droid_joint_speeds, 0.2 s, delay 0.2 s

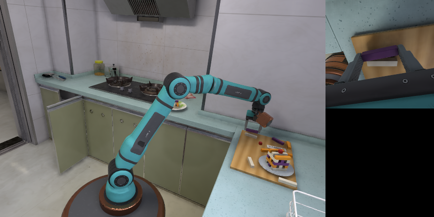R joints 51 25 78 0 77 128, 590 -654 430, 0 0 -100, 2 -100 0, 72. Base. Camera -697 -561 1030, 85 36 -39, 41 -91 6

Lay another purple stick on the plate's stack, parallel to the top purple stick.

[0.00, 0.00, 0.00, 0.00, 0.00, 0.00, 0.36, 0.000, 0.000, 0.00]
